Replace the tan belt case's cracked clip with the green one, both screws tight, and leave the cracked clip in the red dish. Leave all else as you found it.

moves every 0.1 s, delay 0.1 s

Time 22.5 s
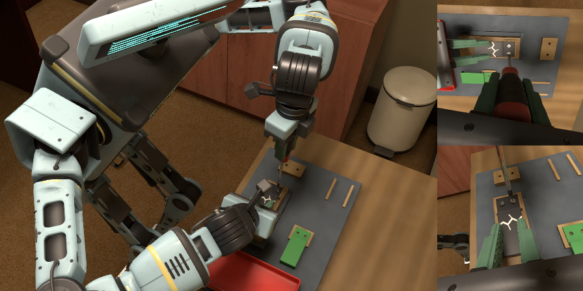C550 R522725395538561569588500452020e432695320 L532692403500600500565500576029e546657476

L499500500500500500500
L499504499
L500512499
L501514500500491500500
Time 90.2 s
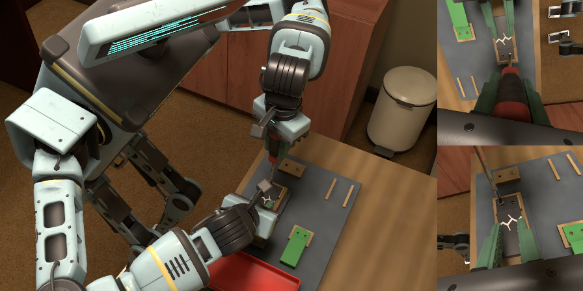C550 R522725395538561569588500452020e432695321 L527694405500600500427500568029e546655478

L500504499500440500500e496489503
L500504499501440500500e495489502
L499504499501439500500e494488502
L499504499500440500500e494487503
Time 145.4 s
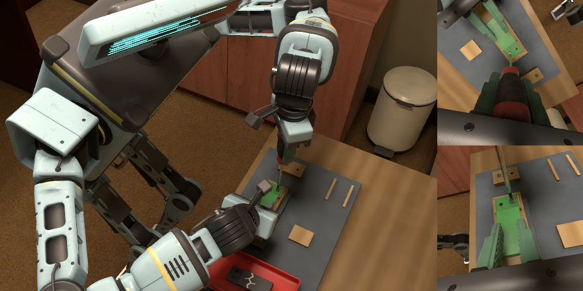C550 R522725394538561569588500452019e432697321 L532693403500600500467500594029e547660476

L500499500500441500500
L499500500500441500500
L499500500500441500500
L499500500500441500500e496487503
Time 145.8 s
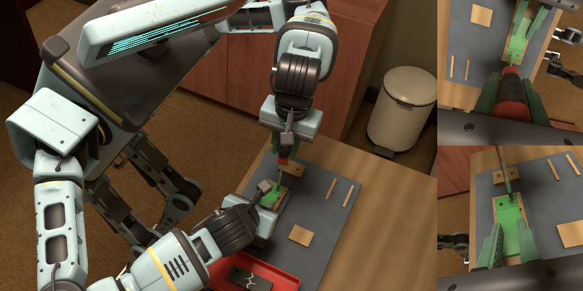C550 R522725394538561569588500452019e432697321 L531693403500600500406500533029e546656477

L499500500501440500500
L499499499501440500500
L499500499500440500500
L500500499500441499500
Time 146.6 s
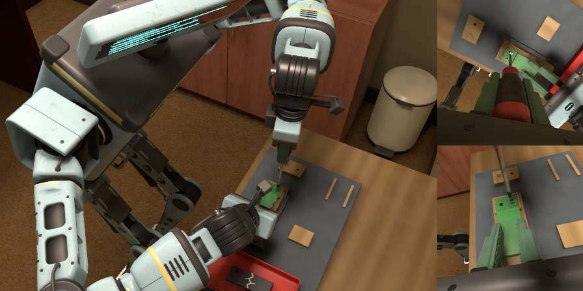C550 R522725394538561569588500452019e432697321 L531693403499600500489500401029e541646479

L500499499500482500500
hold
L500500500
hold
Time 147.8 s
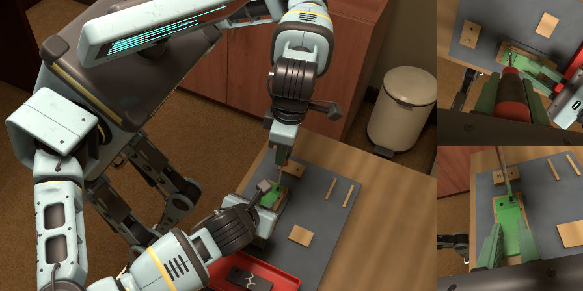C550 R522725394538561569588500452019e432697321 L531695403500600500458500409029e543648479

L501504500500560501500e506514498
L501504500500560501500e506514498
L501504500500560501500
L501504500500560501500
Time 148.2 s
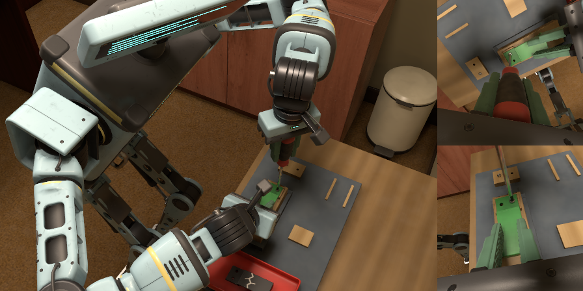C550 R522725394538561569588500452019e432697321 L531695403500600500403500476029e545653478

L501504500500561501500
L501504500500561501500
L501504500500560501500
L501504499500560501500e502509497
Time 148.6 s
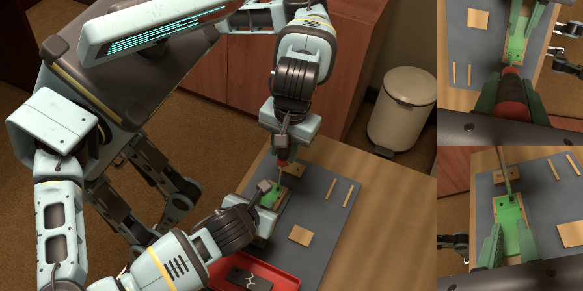C550 R522725394538561569588500452019e432697321 L531695403500600500421500561029e547658477

L501504499500560501500
L500504499500560500500
L500504499500561500500
L500504499500560501500
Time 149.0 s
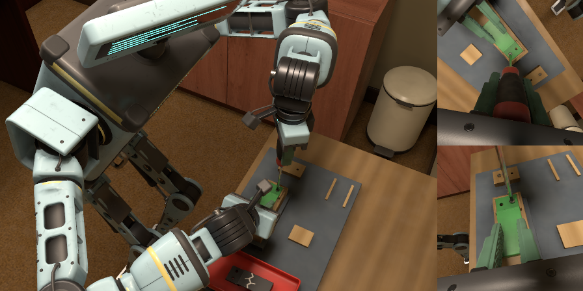C550 R522725394538561569588500452019e432697321 L531695403501600500498500600029e547662475

L500504499500560501500
L500504499500561500500
L499504499500560500500
L499504499501559500500e500505498
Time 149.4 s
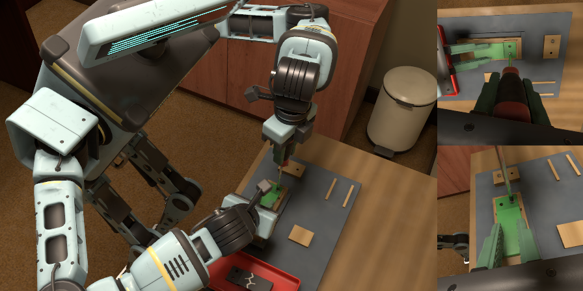C550 R522725394538561569588500452019e432697321 L531695403500600499577500564029e548665474

L500500500501541501500e499498499
L500494500501514501500
L500492501500500500500
Le499494502
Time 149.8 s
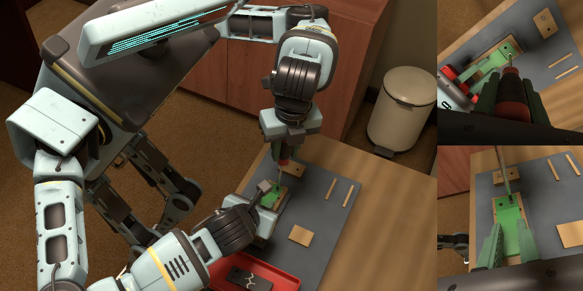C550 R522725394538561569588500452019e432697321 L531694403500600500597500524029e547665473

hold
hold
hold
hold
L501495500500499501500
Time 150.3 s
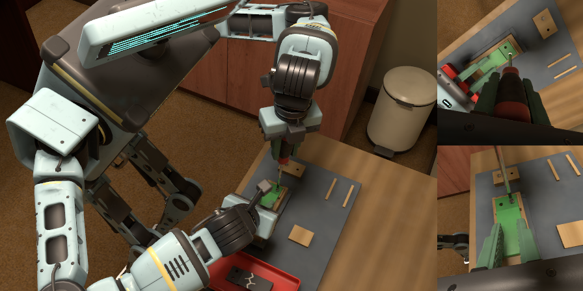C550 R522725394538561569588500452019e432697321 L531693403500600500597500525029e547664474

L503491502500496501500e498487504
R500500500 L510490510501485503500e501479517
R500497500 L519491520501473505500e504473529
R502494503496500503500 L529493528501461507500e508479539
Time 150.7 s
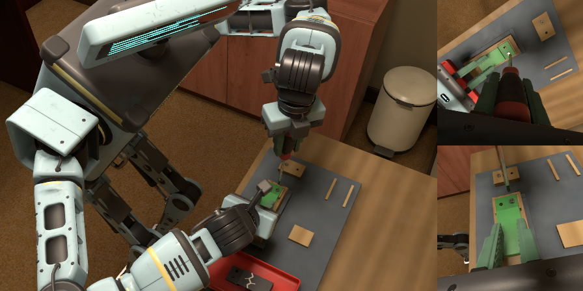C550 R522725394538561569588500452019e432697321 L533690405498600500594502534029e547659477

R503492506491500505500 L535495534501453509500e513493542
R506494511484500509500 L537497536502449510500e514502544
R508497514479500512500 L537498535502448510500e511502543
R509499516475500514500 L537498534502449509500e508502543
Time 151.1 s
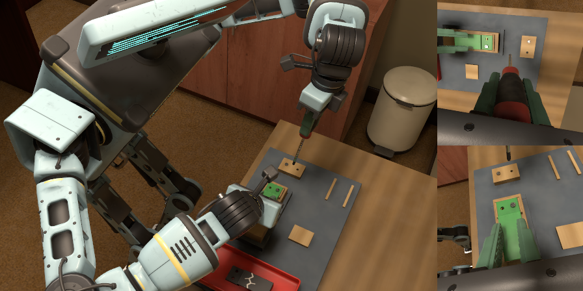C550 R523722397533573560588500452019e440691322 L547688418486599496551511585029e552654495

R509499517474500515500 L538497534502449509500e506504543
R511499520475500514500 L538496534502449509500e503503542
R512502525476500514500 L539497534501449509500
R513505530479500512500 L538497533501449509500
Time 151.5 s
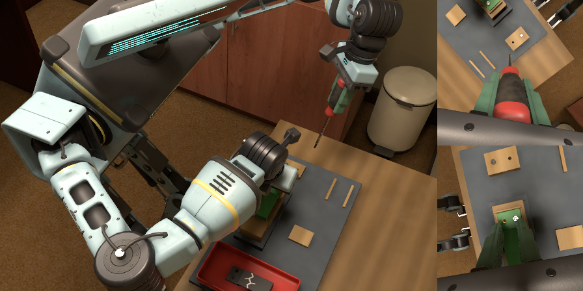C550 R527722404515595528588500452019e464676334 L563687433479596484475510596029e554655513

R514508534483500509500 L537497532502452509500
R514514535489500506500 L529498525502462507500
R514519533494500503500 L520499516501474504500
R513522529 L510499507500487502500
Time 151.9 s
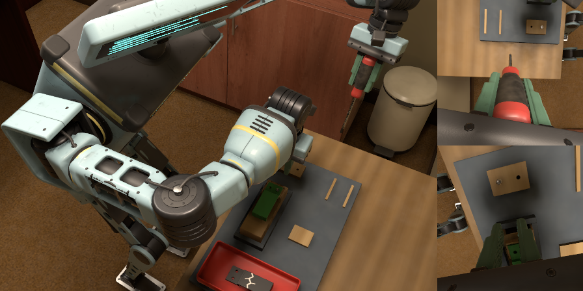C550 R533725418501600502588500452019e484670356 L578686447482594472419501558029e554657527

R511521525500500500500 L503500502500496501500
R507516516 L500500500
R504512508
R502509503e501501502
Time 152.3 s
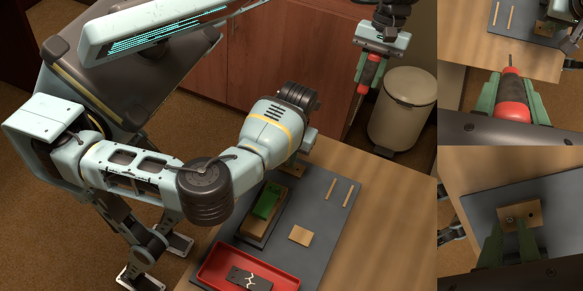C550 R538734428500600500588500452019e491674367 L581686449483594470412500548029e553658529

R500507501
R500504500
R500502500
hold
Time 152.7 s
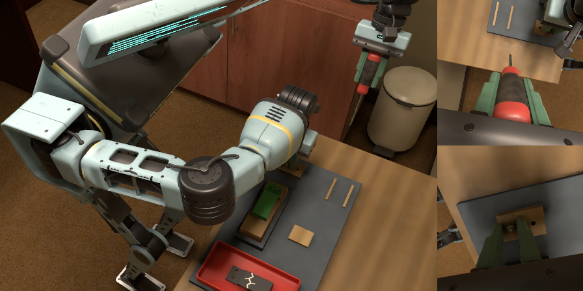C550 R538737429500600500588500452020e492675368 L581686449483594470412500548029e553657529

hold
R500500500500500500480
hold
hold
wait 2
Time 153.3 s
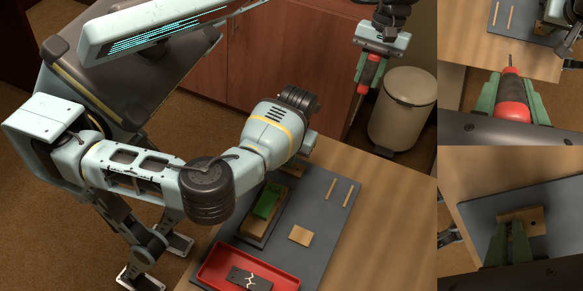C550 R538737429500600500588500452007e492675368 L581686449483594470412500548029e553657529

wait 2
R500498500
R500496500
R500494500
R499493499
R498491496
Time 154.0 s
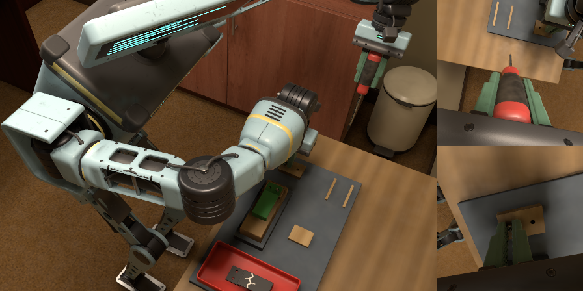C550 R538735429500600500588500452007e491674368 L581686449483594470412500548029e553657529

R496488491
R491485484
R488483478
R486482474
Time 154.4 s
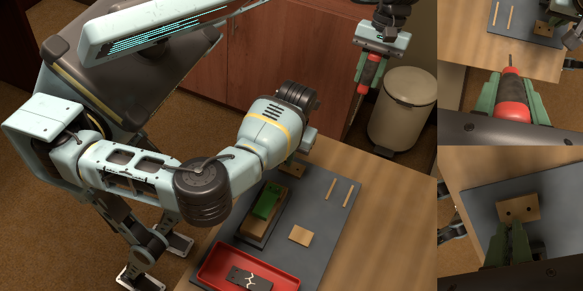C550 R536730425500600500588500452007e489671364 L581686449483594470412500548029e553657529

R485483473
R485488472
R485493472
R486498475
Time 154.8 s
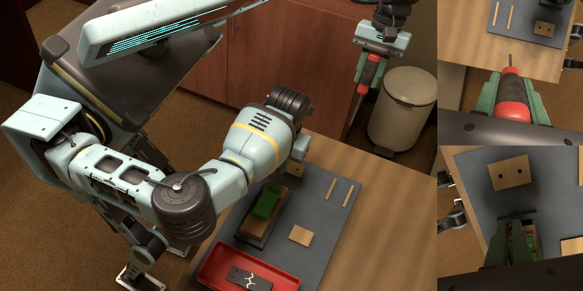C550 R530723413500600500588500452007e481668353 L581686449483594470412500548029e553657529

R490502481
R494504489
R498503496
hold
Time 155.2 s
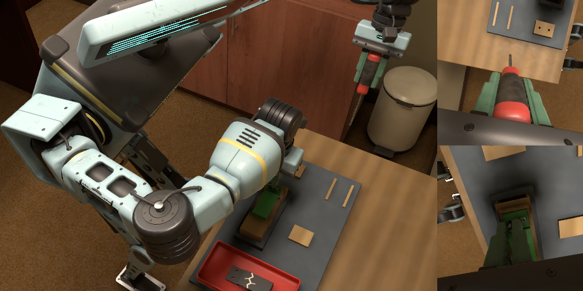C550 R526723405500600500588500452007e475669346 L581686449483594470412500548029e553657529

hold
hold
R500501500
R500502501
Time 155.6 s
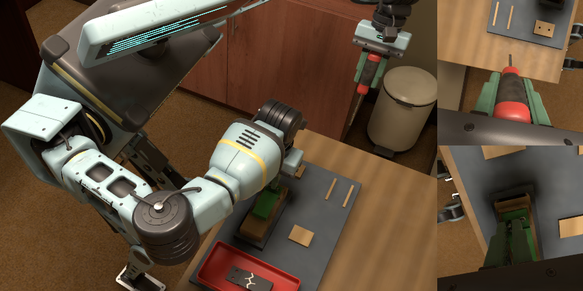C550 R525724405500600500588500452007e475669346 L581686449483594470412500548029e553657529

R501503501
R501503502
R500503501
R500503500
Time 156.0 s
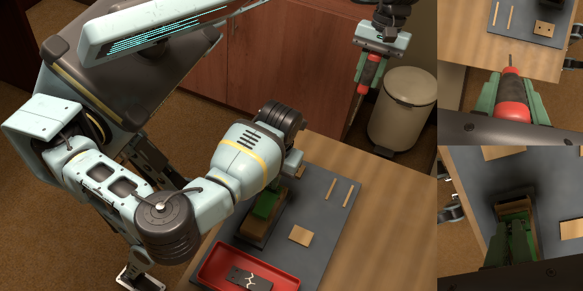C550 R526725405500600500588500452007e476669346 L581686449483594470412500548029e553657529

R500503500
hold
hold
R500500500
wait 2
R500501500
hold
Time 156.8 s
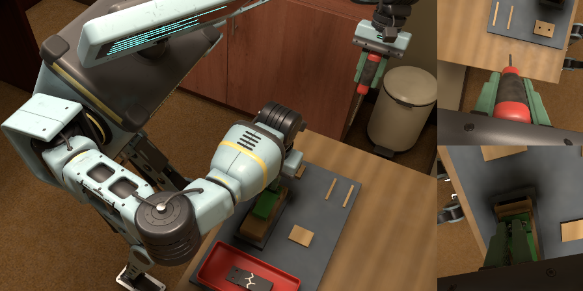C550 R526726405500600500588500452007e476670346 L581686449483594470412500548029e553657529

R500502500
Re500497501
hold
hold
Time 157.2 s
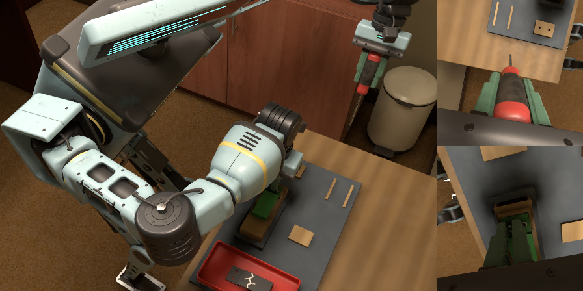C550 R526727405500600500588500452008e476670346 L581686449483594470412500548029e553658529

hold
R500500500500500500512
hold
hold
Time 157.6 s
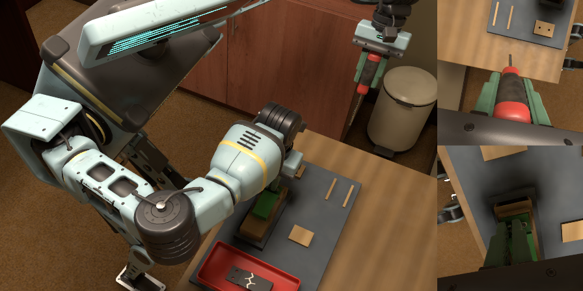C550 R526727405500600500588500452009e476669346 L581686449483594470412500548029e553658529

R500501500
R500500500
R500497500
R500494499501500499500 L496500497501495501500
R500491498504500498500 L489500491502486502500
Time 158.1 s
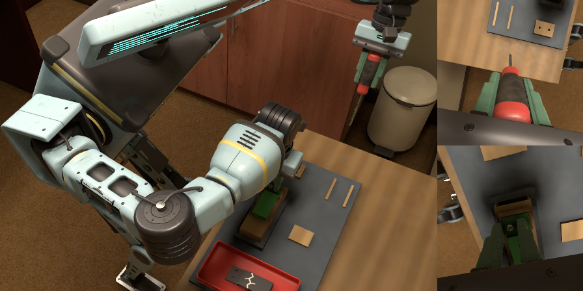C550 R526726405500600500588500452020e476669346 L581686449483594470412499547029e553658529

R499492496508500496500 L481499484504476502500e495487499
R498494493514500492500 L473499477505466503500e492479495
R497496491518500489500 L467499473506459505500e491476489
R497497489521500488500 L466499472507457506500e490475484
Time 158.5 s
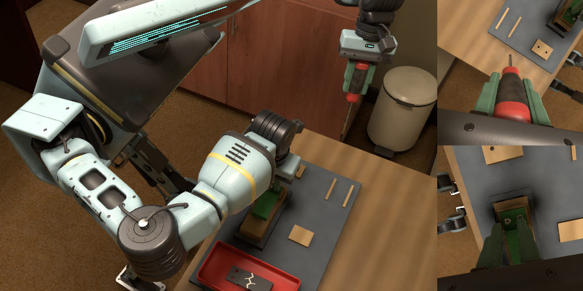C550 R525723403509598516588500452020e470671340 L572686441492595471400493508029e551652528

R498497488522500488500 L466499473507457505500
R497497488522500488500 L466500473507456505500
R496498489521499488500 L465500473507455505500
R496500490519499489500 L463500472507453506500e479471462
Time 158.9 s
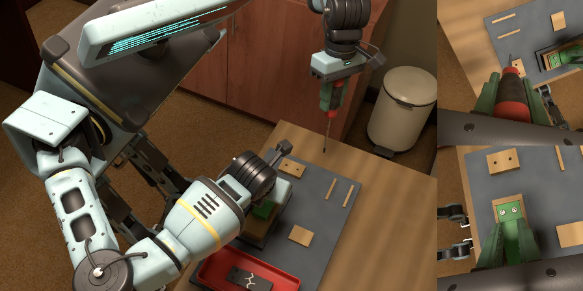C550 R524722399525585546588500452020e452682327 L557686429501598479418489444029e547641518

R496502490516500491500 L461499471507452506500e474471457
R495504491514500492500 L460499470508450506500e471474453
R495506492511500494500 L459499470508449505500e471481451
R497506494508501495500 L462501471507454505500e477492456
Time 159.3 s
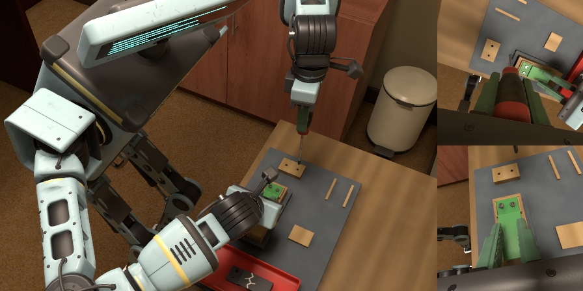C550 R522723395535568565588500452020e437693321 L540685416503600492478493403029e536629500

R499506498505500497500 L469504476505464504500e489504464
R500504501503500499500 L479508483504476503500e500511475
R501503501 L489511490502488502500e507514485
R500502501500500500500 L495512494500496501500e510514493
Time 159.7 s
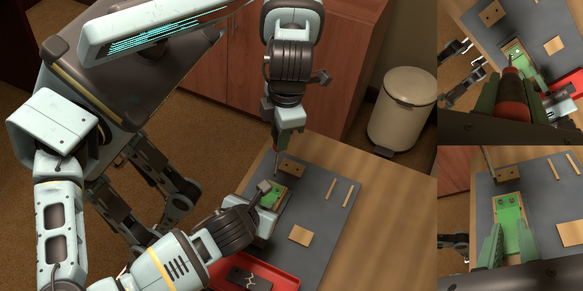C550 R522724394538561569588500452019e432697321 L528688406500600500525500403029e530629484

L498510497e508511497
L499506498e505507498
R500502500
hold
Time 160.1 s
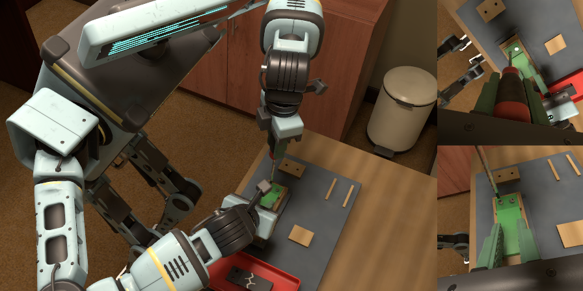C550 R522725394538561569588500452019e432697321 L527691405500600500526500403029e534634481

hold
L500507500e505506499
L499513500500502500500e508509499
L499510501500516500500
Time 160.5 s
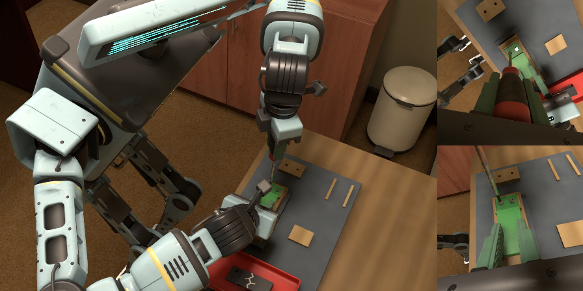C550 R522725394538561569588500452019e432697321 L527694405500600500526500403029e535635481

L499504501500532500500
L500504501500547500500
L501504501500556501500
L501504501500559501500
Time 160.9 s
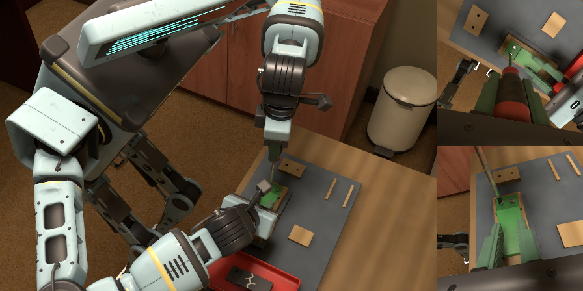C550 R522725394538561569588500452019e432697321 L526694405501600500473500404029e538639481

L501504501500560501500e509515498
L501504500500561501500
L501504500500560500500
L501504500500561500500
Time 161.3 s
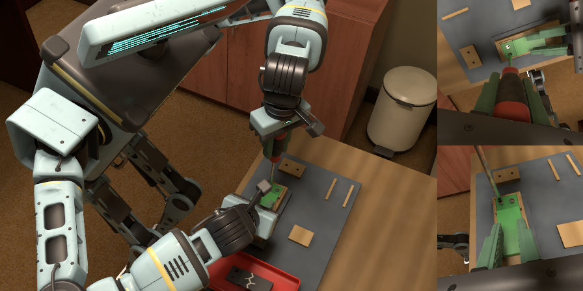C550 R522725394538561569588500452019e432697321 L527694406500600500408500461029e542646481

L501504500500560501500
L502504500500560501500e506513497
L501504500500560501500e505512497
L501504499500560501500e504512496
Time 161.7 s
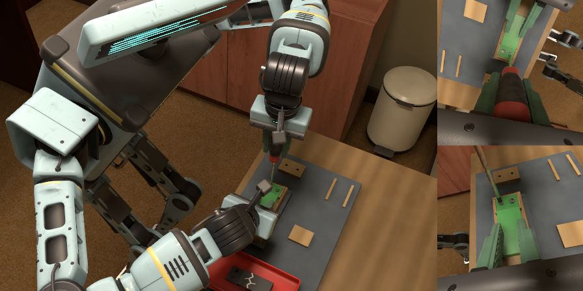C550 R522725394538561569588500452019e432697321 L527694406500600500412500547029e545652479

L501504499500561500500
L501504499500561500500
L500504499500560500500
L500504498500560500500
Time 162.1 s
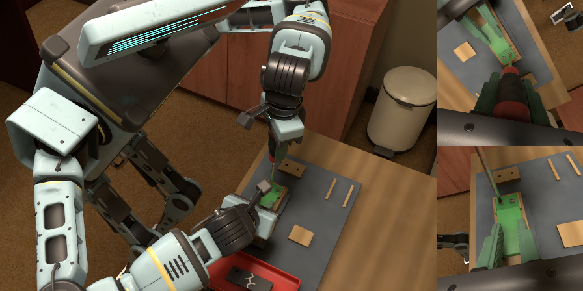C550 R522725394538561569588500452019e432697321 L527694405500600500482500598029e547657478

L500504498501560501500
L500504499501560501500e501509496
L499504499500560501500
L499504500500561500500
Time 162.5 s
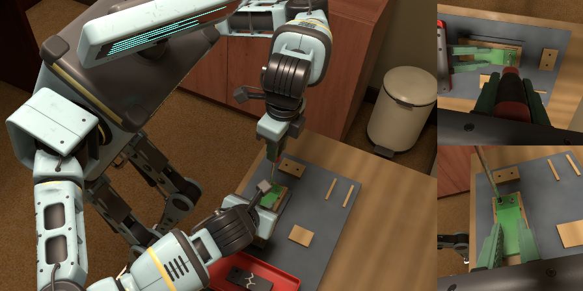C550 R522725394538561569588500452019e432697321 L527694405500600500566500575029e548661476

L499503500500556500500
L500499500500535501500
L500494499501511501500
L500494500501487500500e498498497
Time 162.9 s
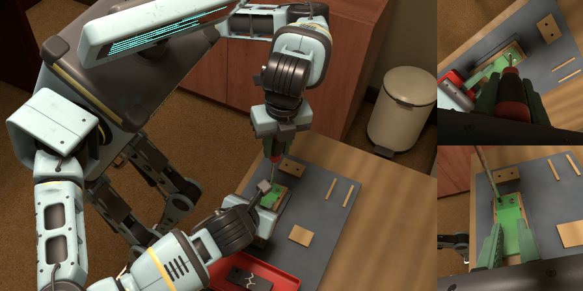C550 R522725394538561569588500452019e432697321 L527694405500600500598501521029e548665475

L500497500500468499500
L501499500500453500500
L501499500500445500500
L501500501500442500500
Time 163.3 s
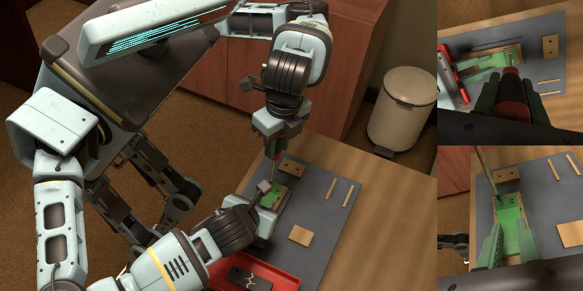C550 R522725394538561569588500452019e432697321 L527693405500600500573500568029e548663475

L500500501500441500500
L500500501500440500500
L501499501500440500500e498488505
L500499501500441500500
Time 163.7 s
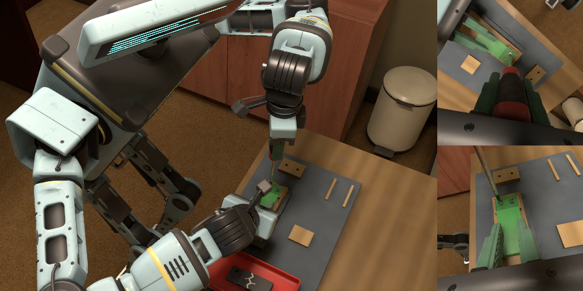C550 R522725394538561569588500452019e432697321 L527693405500600500493500600029e547660476

L500499501500441500500
L499500500500441500500
L499500500500440500500e496487504
L499500500500441500500
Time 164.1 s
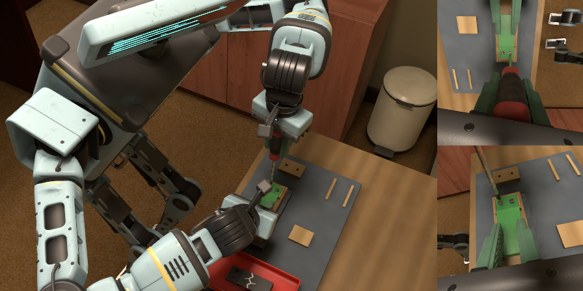C550 R522725394538561569588500452019e432697321 L527693405500600500418500557029e546656478

L499499501500441500500
L499499500500440500500
L499500499500440500500e493484503
L499500499501440500500
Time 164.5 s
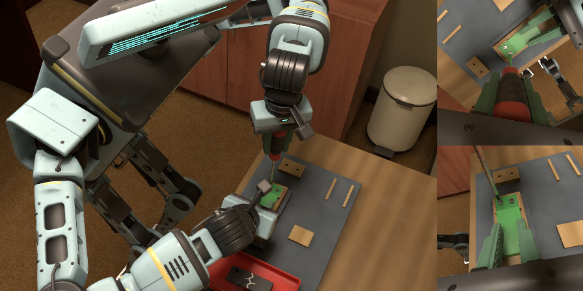C550 R522725394538561569588500452019e432697321 L527692406500600500404500471029e544650480

L499499499501441500500
L500499499500441500500
L500500499500441500500
L500500499500441500500
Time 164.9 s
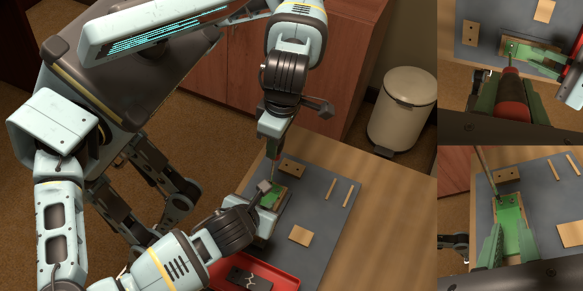C550 R522725394538561569588500452019e432697321 L526692405500600500463500407029e541644481

L500499499501445500500e488484501
L500499499501465500500
L500500500500488500500
hold
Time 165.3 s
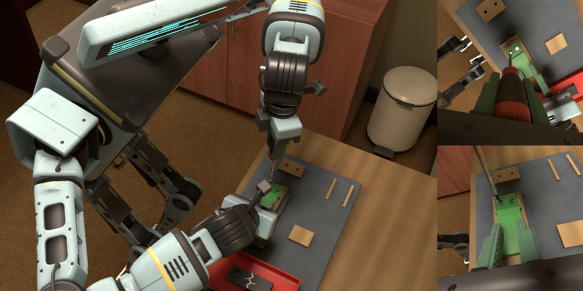C550 R522725394538561569588500452019e432697321 L526692405500600500526500403029e537638481

L501500500500500500500
hold
L500506500e505507499
L501511500500503500500e510513499
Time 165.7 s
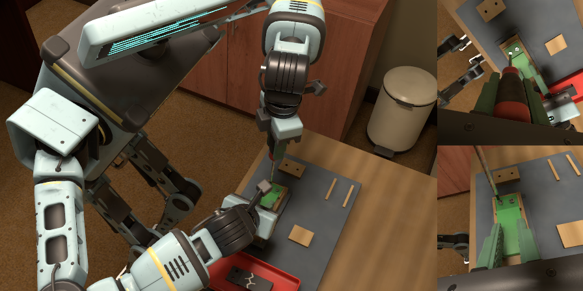C550 R522725394538561569588500452019e432697321 L526692405500600500526500404029e537638481

L501508500500516500500e510514499
L501504501500532500500
L501504501500547500500
L501504501500556500500
